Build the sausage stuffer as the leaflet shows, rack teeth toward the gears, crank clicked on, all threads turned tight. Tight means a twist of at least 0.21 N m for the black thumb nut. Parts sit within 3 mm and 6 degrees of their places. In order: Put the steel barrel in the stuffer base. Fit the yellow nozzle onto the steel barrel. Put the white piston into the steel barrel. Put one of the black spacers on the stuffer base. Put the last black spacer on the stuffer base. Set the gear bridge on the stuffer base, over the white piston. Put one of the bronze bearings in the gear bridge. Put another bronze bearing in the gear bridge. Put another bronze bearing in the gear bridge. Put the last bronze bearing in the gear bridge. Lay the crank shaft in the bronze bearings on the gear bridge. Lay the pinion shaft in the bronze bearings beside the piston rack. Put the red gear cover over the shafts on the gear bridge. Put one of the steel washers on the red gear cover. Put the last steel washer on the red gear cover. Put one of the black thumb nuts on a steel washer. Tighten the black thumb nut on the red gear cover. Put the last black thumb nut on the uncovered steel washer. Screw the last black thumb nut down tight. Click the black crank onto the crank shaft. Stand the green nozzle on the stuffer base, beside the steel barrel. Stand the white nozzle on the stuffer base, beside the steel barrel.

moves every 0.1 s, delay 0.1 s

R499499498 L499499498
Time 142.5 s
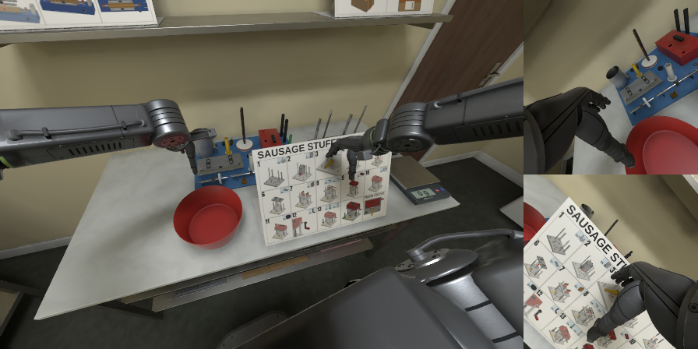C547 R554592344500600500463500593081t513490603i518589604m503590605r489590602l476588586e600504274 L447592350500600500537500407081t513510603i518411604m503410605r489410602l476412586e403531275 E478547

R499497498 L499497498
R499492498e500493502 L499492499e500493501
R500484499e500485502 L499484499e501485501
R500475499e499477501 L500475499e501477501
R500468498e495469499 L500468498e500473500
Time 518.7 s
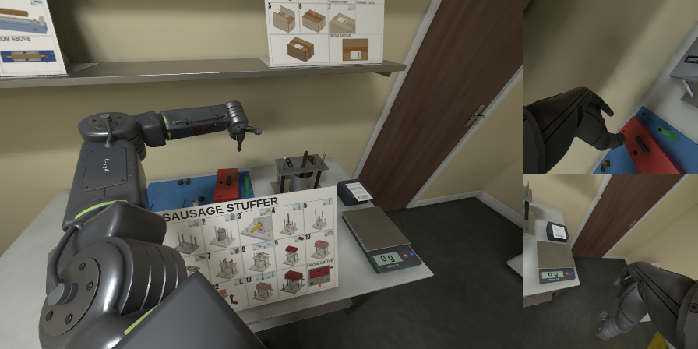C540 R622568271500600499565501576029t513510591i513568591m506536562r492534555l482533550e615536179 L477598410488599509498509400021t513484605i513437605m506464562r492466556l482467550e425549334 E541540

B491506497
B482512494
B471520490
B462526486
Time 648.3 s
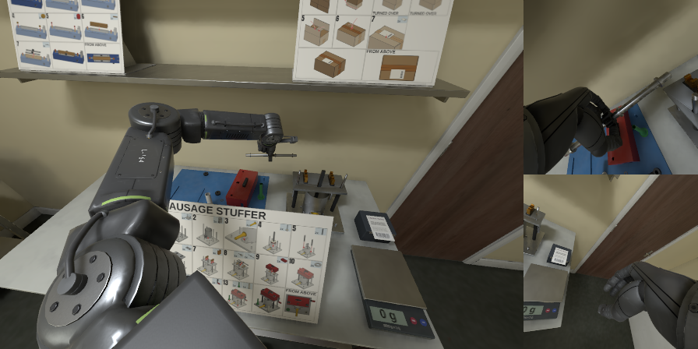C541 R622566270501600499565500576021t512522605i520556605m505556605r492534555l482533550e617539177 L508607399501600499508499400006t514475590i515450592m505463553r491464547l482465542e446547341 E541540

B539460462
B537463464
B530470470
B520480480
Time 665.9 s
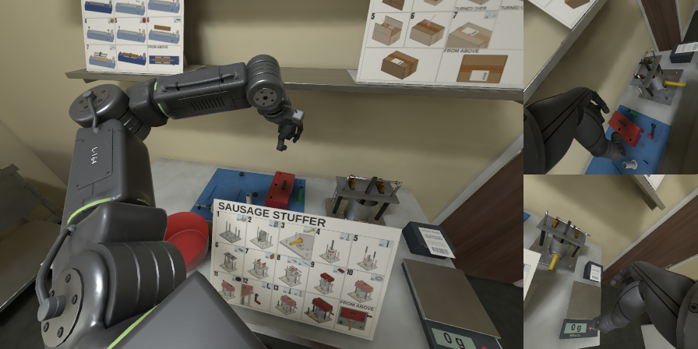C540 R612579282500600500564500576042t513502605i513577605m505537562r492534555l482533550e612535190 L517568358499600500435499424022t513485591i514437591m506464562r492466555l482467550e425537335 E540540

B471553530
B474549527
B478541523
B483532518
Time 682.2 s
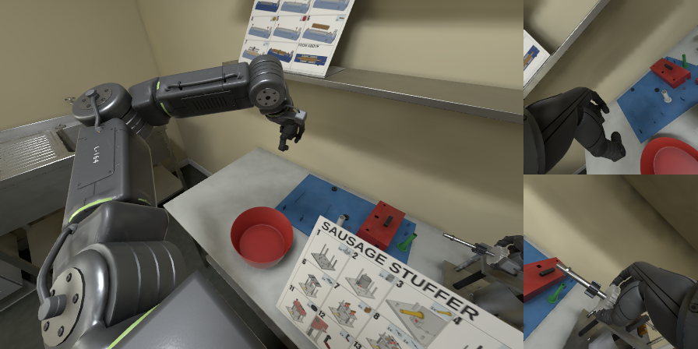C540 R638609301516595528561468573026t511514604i512566605m506538553r491536547l481535543e615555200 L518568358499600500435499424022t513485591i514437591m506464562r492466555l482467550e425537337 E540540

B501446499
B501451499
B501456500
B501461500
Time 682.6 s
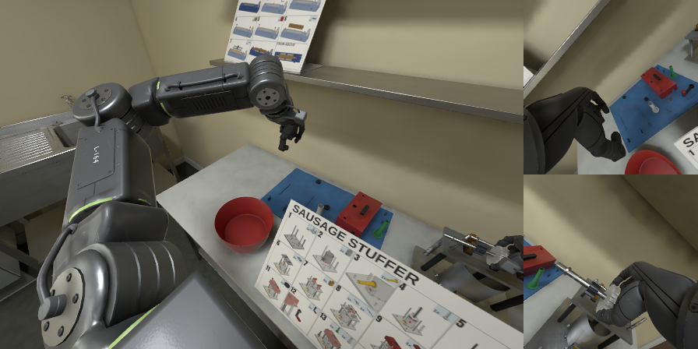C540 R638609301516595528561468573026t511514604i512566605m506538553r491536547l481535543e615555200 L518568358499600500435499424022t513485591i514437591m506464562r492466555l482467550e426537337 E540540

B500466499
B500472499
B500478500
B500484500
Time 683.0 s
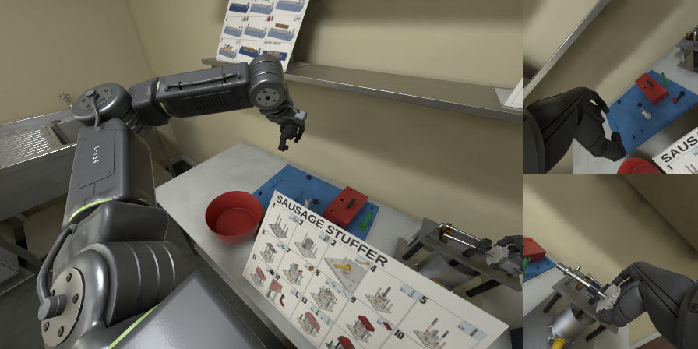C540 R638609301516595528561468573026t511514604i512566605m506538553r491536547l481535543e616555199 L518568358499600500435499424022t513485591i514437591m506464562r492466555l482467550e427537336 E540540

B500490500
hold
hold
hold
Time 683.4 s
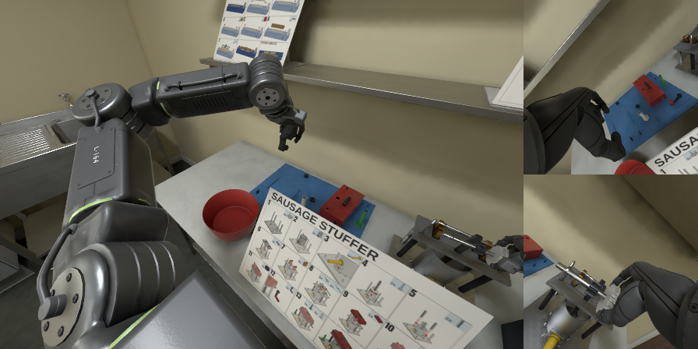C540 R638609301516595528561468573026t511514604i512566605m506538553r491536547l481535543e617555199 L518568358499600500435499424022t513485591i514437591m506464562r492466555l482467550e428537335 E540540

hold
hold
hold
R500499498
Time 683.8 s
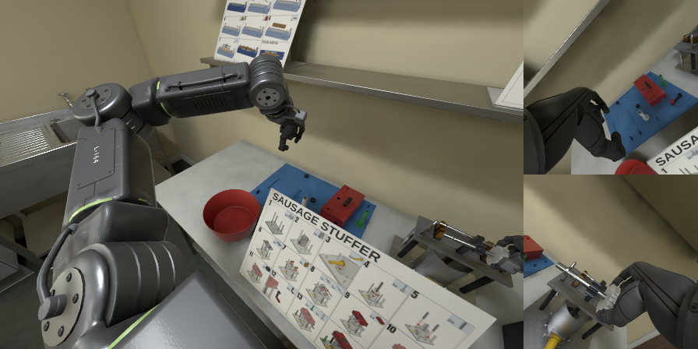C541 R638608301516595528561468573026t511514604i512566605m506538553r491536547l481535543e618555198 L518568358500600500435499424022t513485591i514437591m506464562r492466555l482467550e428537335 E541540

hold
hold
E498500
E483500
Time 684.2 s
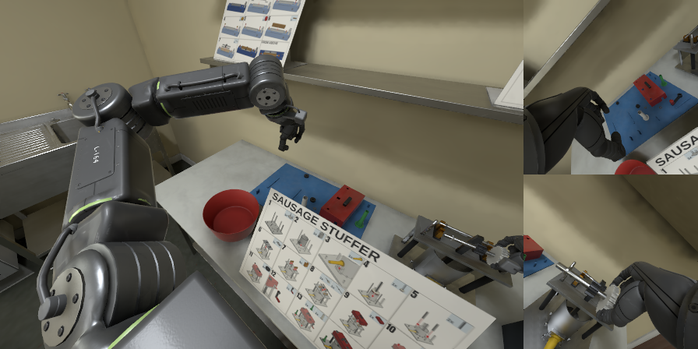C541 R638609301516595528561468573026t511514604i512566605m506538553r491536547l481535543e618555198 L518568358500600500435499424022t513485591i514437591m506464562r492466555l482467550e428537335 E540540

E455500
E421499
E390499
E370499
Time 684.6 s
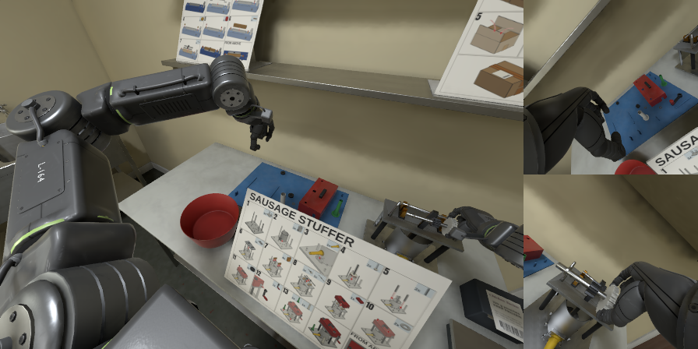C540 R621609329510595531544468584026t511514604i512566605m506538553r491536547l481535543e622555223 L492568360500600500452500412022t513485591i514437591m506464562r492466555l482467550e408537318 E529540

E364499
E374499
E398499
Rt506540484 E433499
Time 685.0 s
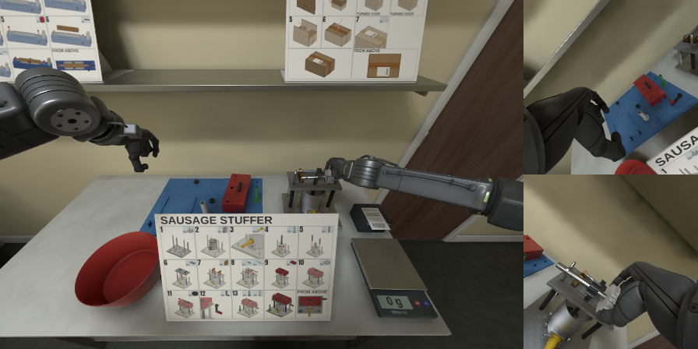C540 R550609379492595532493468594026t511514604i512566605m506538553r491536547l481535543e607555290 L424568336500600499506499400022t513485591i514437591m506464562r492466555l482467550e375537257 E496540

hold
hold
hold
hold
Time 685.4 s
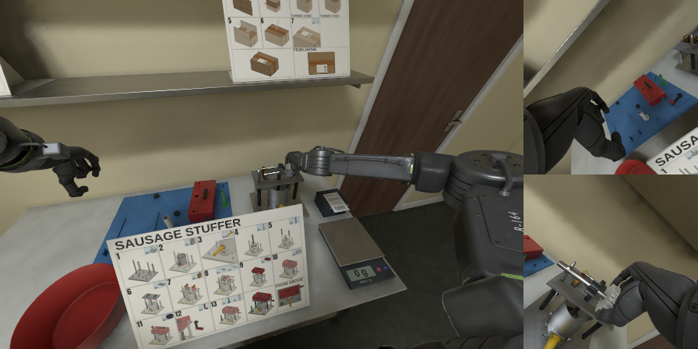C540 R524609385487595530477468592026t513514604i512567605m506538553r491536547l481535543e595555308 L407568322500600499523499403022t513485591i514437591m506464562r492466555l482467550e373537236 E487540

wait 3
Re501508500
Re502518499 Le500501502
Re503527497
Re504532495
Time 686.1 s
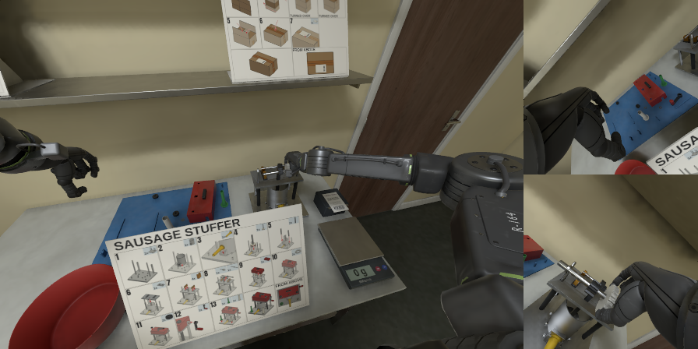C540 R524609385487595530477468592026t513514604i511567605m506538553r491536547l481535543e595557308 L407568322500600499523499403022t513485591i514437591m506464562r492466555l482467550e373537235 E487540

R501499499e502534495
Re500535495
Rt503539485e498535495
Re496535495
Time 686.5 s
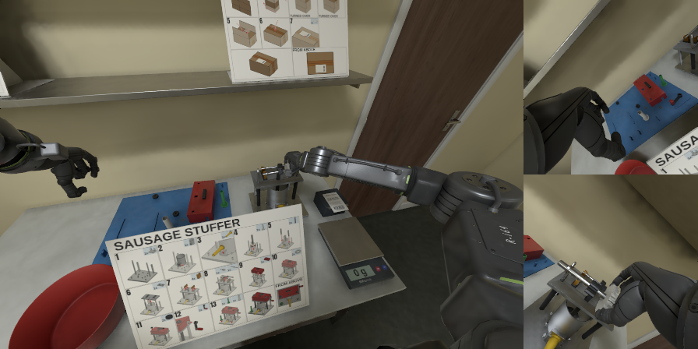C540 R523609385487595529477468592026t513514604i511567605m506538553r491536547l481535543e596567306 L407568322500600499523499403022t513485591i514437591m506464562r492466555l482467550e373538235 E487540

Re495531495
hold
hold
hold
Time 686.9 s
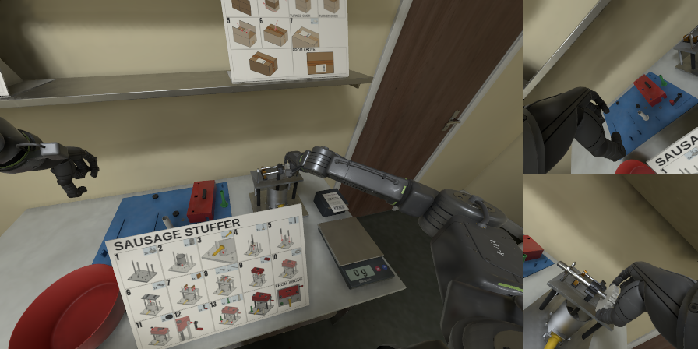C540 R524609385487595529477468592026t513514604i511567605m506538553r491536547l481535543e595577304 L407568322500600499523500403022t513485591i514437591m506464562r492466555l482467550e373538235 E487540

hold
hold
R502498511502500501500
R503498524503500501500
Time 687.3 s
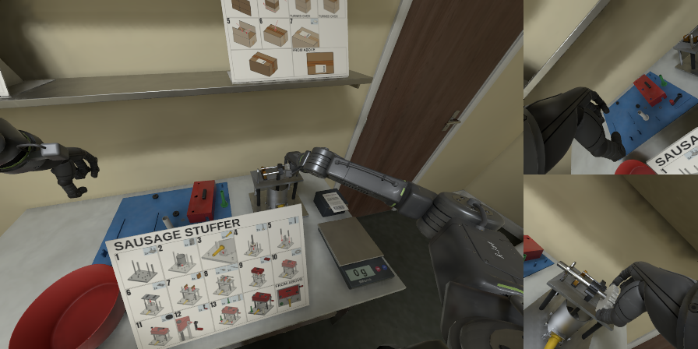C540 R524609385487595530477468592026t513514604i511567605m506538553r491536547l481535543e595578304 L407568322500600499523499403022t513485591i514437591m506464562r492466555l482467550e373538235 E487540

R504498540504500502500
R504498551505499502500
R506497558506499503500
R506497561507499503500
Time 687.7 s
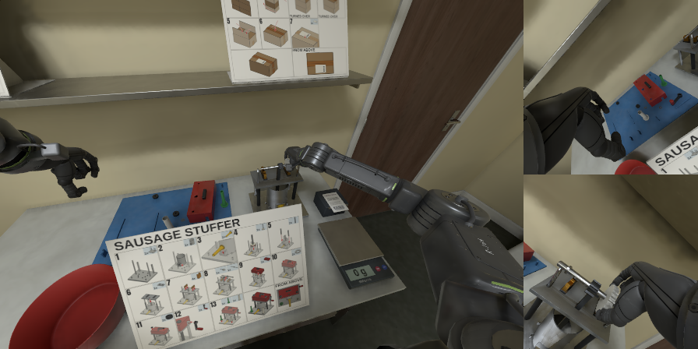C540 R524609396485593532477465591026t513514604i511567605m506538553r491536547l481535543e590578308 L407568322500600500523500403022t513485591i514437591m506464562r492466555l482467550e373538236 E487540

R506496561507500503500
R506499559508500503500
R504510546511500504500t502539485
R501523529514499505500
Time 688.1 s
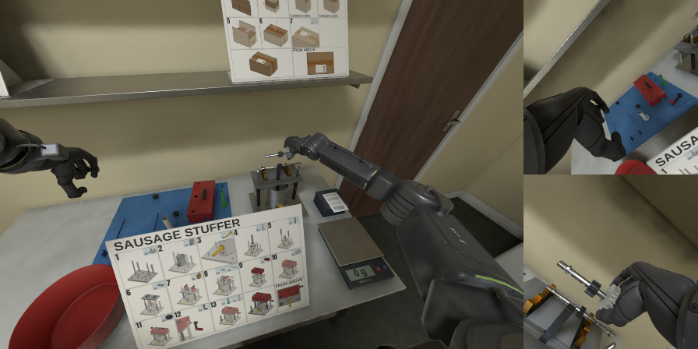C540 R526608416482591538477459588026t513514604i511567605m506538553r491536547l481535543e578577314 L407568322500600500523500403022t513485591i514437591m506464562r492466555l482467550e373538235 E487540

R496536502514499505500
R494542479513499505500
R493539468511499504500
R495532468509499504500
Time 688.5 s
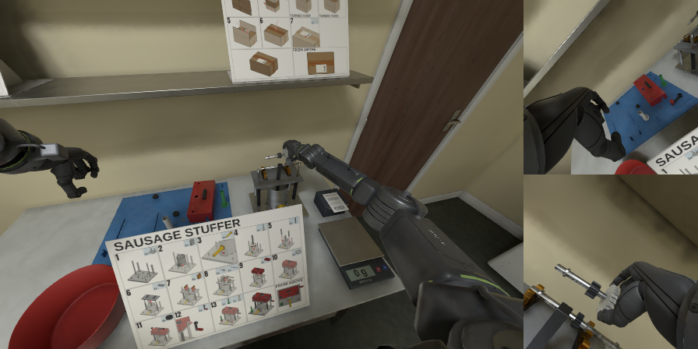C540 R525618422477584549478446581026t510514604i512567605m506538553r491536547l481535543e573586313 L407568322500600499523499403022t513485591i514437591m506464562r492466555l482467550e373538235 E487540

R498520478506500503500
R499511488t506539485
hold
hold
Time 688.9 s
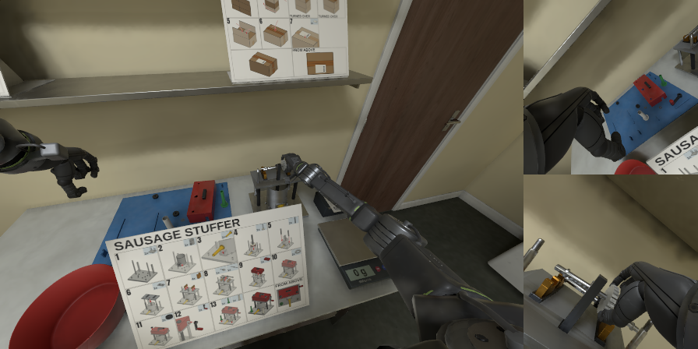C540 R524626414474579556480439577026t509514604i512567605m506538553r491536547l481535543e575599306 L407568322500600500523500403022t513485591i514437591m506464562r492466555l482467550e373538235 E487540

hold
hold
hold
Rt507539485
hold
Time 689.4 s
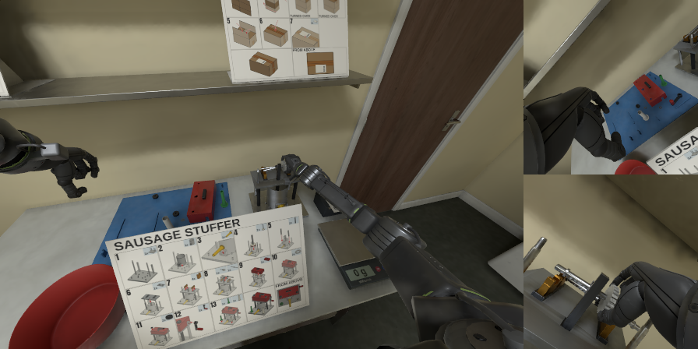C540 R524626414473578556480439576026t509514604i512567605m506538553r491536547l481535543e574599305 L407568322500600499523500403022t513485591i514437591m506464562r492466555l482467550e373538235 E487540

hold
hold
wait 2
R501499498501501498500
R501500498501501497500
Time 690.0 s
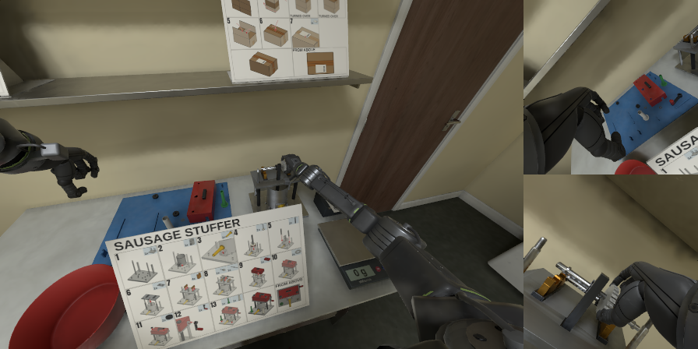C540 R524626414474578556480439576026t511514604i512567605m506538553r491536547l481535543e574599305 L407568322500600499523499403022t513485591i514437591m506464562r492466555l482467550e373538235 E487540

R501501498501502495500
R501502498501502495500
R501503498501502496500
R501504499501501497500
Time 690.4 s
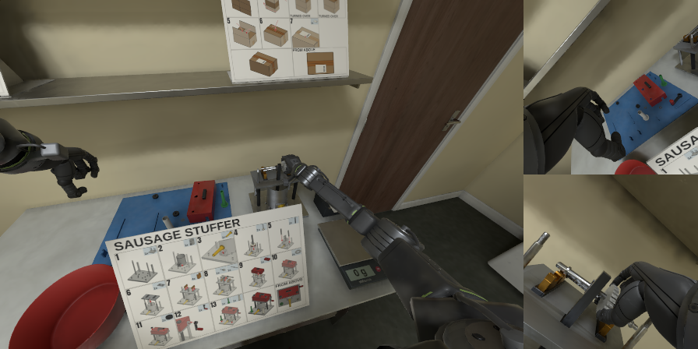C540 R524627414479579557479439576026t511514604i512567605m506538553r491536547l481535543e574601305 L407568322500600499523499403022t513485591i514437591m506464562r492466555l482467550e373538235 E487540

R501504499501500498500
R500504499501500498500
R500504498
R500504498501500498500
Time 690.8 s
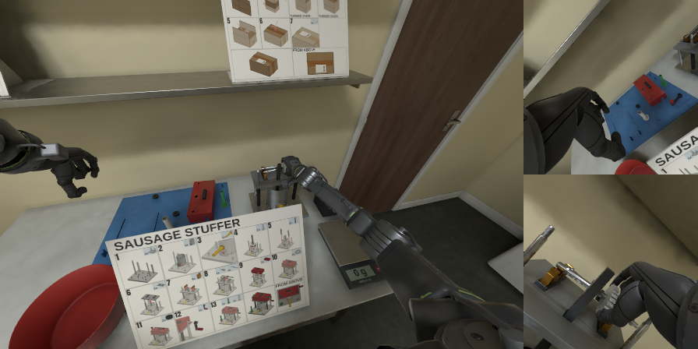C540 R524629414481579558477439576026t511514604i512567605m506538553r491536547l481535543e573602305 L407568322500600499523499403022t513485591i514437591m506464562r492466555l482467550e373538235 E487540

R499503498
R498502498
R498501498
R498501498
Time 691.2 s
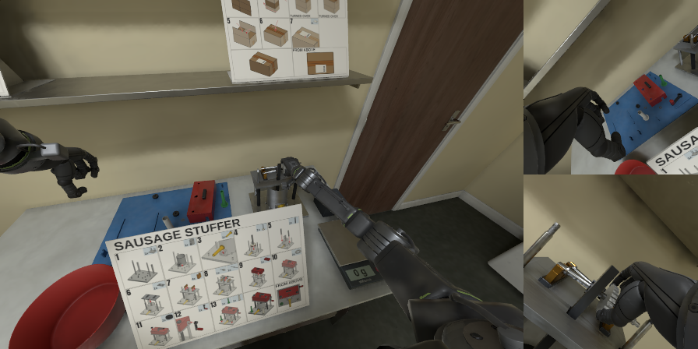C540 R524630414482579559476439575026t512514604i512567605m506538553r491536547l481535543e572603304 L407568322500600499523499403022t513485591i514437591m506464562r492466555l482467550e373538235 E487540

R499502498500500501500
R500502498499500503500
R501503499499500505500
R502504499498500507500
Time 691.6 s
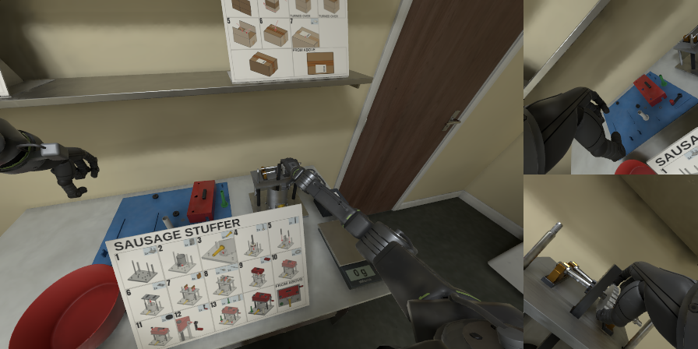C540 R523631414481579558477439576026t512514604i512567605m506538553r491536547l481535543e571603304 L407568322500600499523499403022t513485591i514437591m506464562r492466555l482467550e373538235 E487540

R502504499498500507500
R502504499498500506500
R502503499499500504500
R503501499
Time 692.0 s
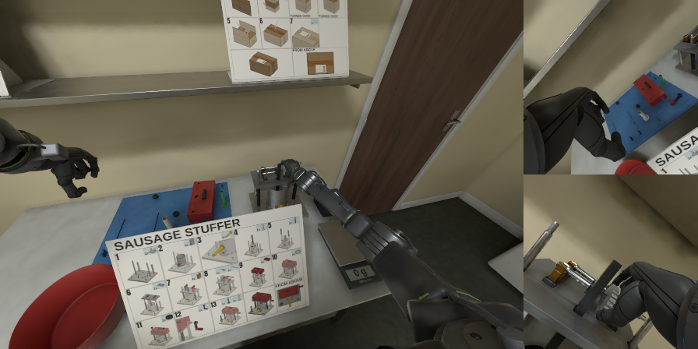C540 R523633414475579557482439577026t512514604i512567605m506538553r491536547l481535543e571603304 L407568322500600499523499403022t513485591i514437591m506464562r492466555l482467550e373538235 E487540

hold
R503500499
R502501499
R500501499
hold
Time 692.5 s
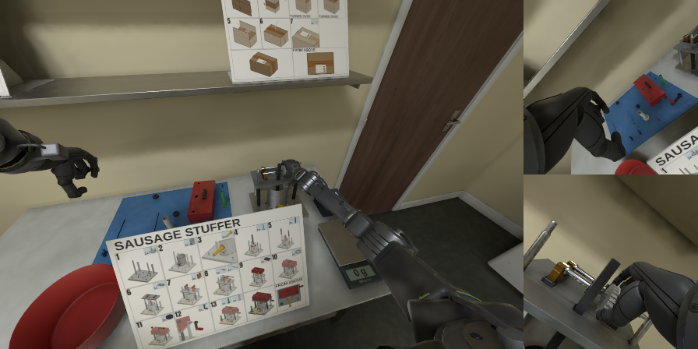C540 R524633414474578556482439577026t512514604i512567605m506538553r491536547l481535543e571603304 L407568322500600500523500403022t513485591i514437591m506464562r492466555l482467550e373538236 E487540

hold
hold
hold
hold
hold
hold
hold
R501499499
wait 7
Rt504533489i505467490
Rt501513498i502487499
Rt500499500i500501500
Rt500499500i500501500
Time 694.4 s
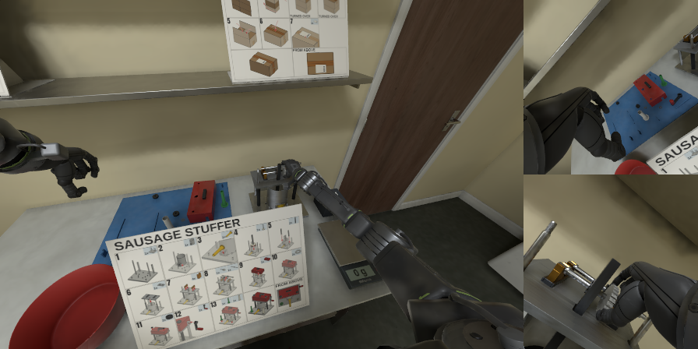C540 R524633414474579556482439577026t512514604i512567605m506538553r491536547l481535543e571603304 L407568322500600500523500403022t513485591i514437591m506464562r492466555l482467550e373538235 E487540

Rt500498500i500501500
Rt500498500i500501500
Rt500495500i500504500m500500501r500500501l500500501
Rt500491500i500509500m500499504r500499504l501498502
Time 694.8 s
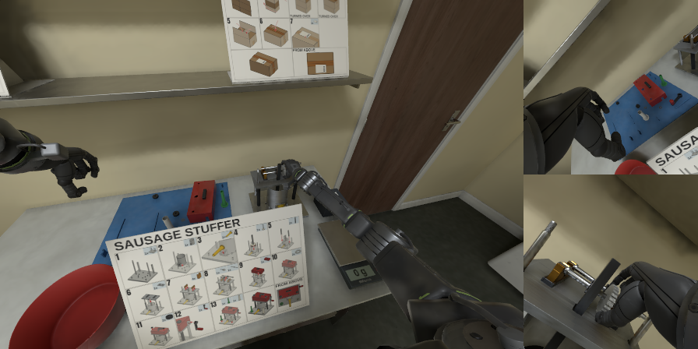C540 R524633414474579556482439577031t512511605i512570605m506538553r491536547l481535543e571603304 L407568322500600499523499403022t513485591i514437591m506464562r492466555l482467550e373538235 E487540

Rt501494500i501507500m500498506r500499503l501497503
Ri501502500m499499506r500498505l500499503
Ri501497500m499500505r500500503l500500503
Rm500500504r500501503l500500502
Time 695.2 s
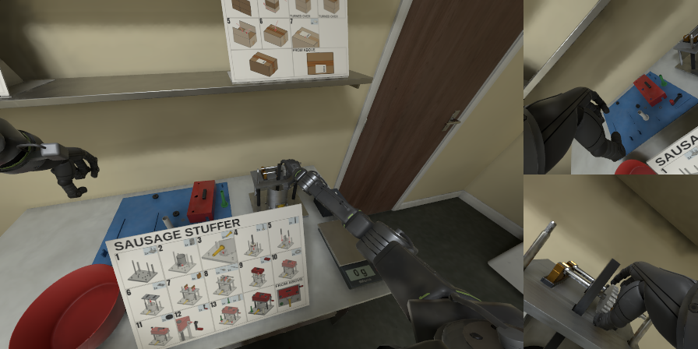C540 R524633414474578556482439577038t512506605i512577605m506536558r491535551l482533546e571603304 L407568322500600500523500403022t513485591i514437591m506464562r492466555l482467550e373538235 E487540

Rr500500502
Ri500499500l501500501
Rl501500501
Rr500500501l500500501
Rt501497500l500500501
R502496496r500499501l500500501
R504488489
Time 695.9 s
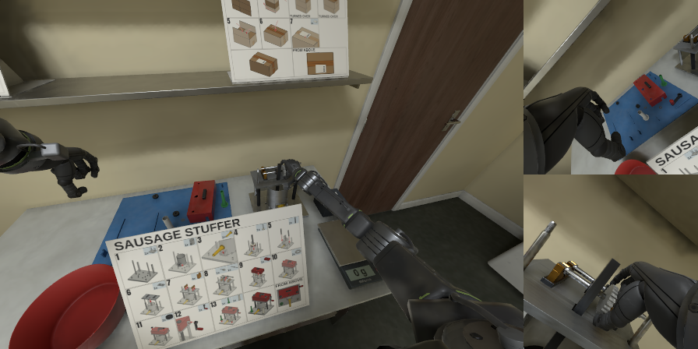C540 R524633414474579556482439577036t512506605i513574605m506536562r491535555l482533549e571603304 L407568322500600500523500403022t513485591i514437591m506464562r492466555l482467550e373538235 E487540

R507479482
R509473478t499500500
R508475480t500501500
R505483486
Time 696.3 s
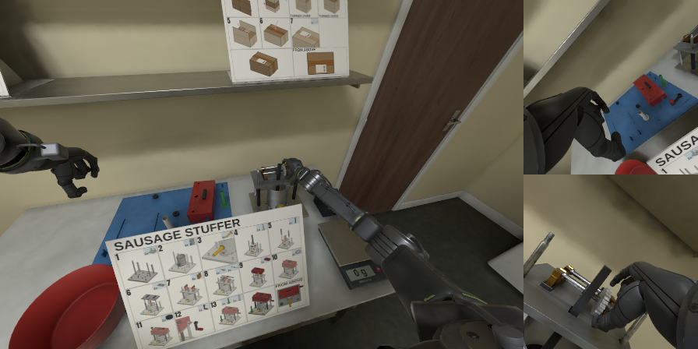C540 R526628410475579556482439577039t513503605i513574605m506536562r491534555l482533550e577603301 L407568322500600499523499403022t513485591i514437591m506464562r492466555l482467550e373538235 E487540

Rt500501500
hold
hold
R501499499
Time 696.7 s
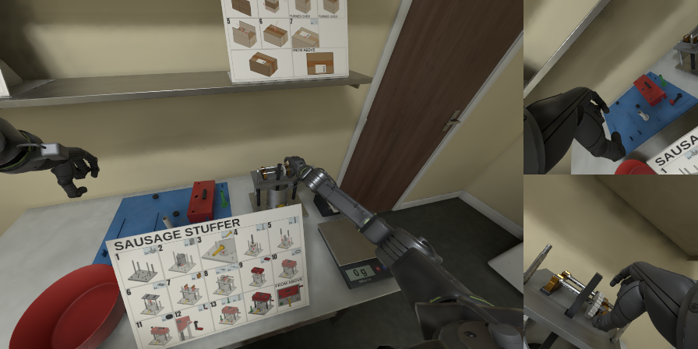C540 R527624407474578556482439577038t513504605i513574605m506536562r491534555l482533550e581603300 L407568322500600499523499403022t513485591i514437591m506464562r492466555l482467550e373538236 E487540

hold
hold
hold
R500499499
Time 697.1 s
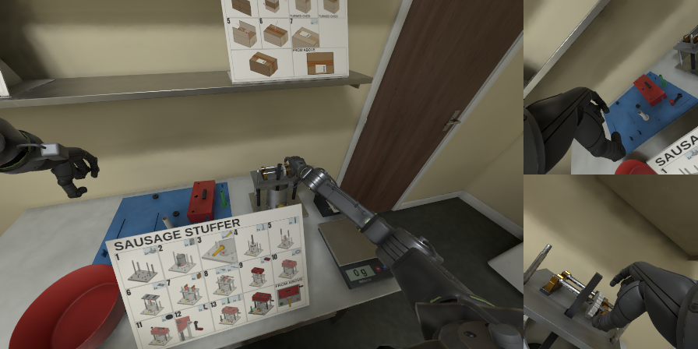C540 R527624407474578556482439577038t513504605i513574605m506536562r491534555l482533550e581603300 L407568322500600500523500403022t513485591i514437591m506464562r492466555l482467550e373538235 E487540

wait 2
Lt500501502i500498503m499500502
Lt501506509i500491511m499497515
Lt502515513i503481513m499484532
Lt501522510i504481509m500457538
Lt500518504i505488503m501455527
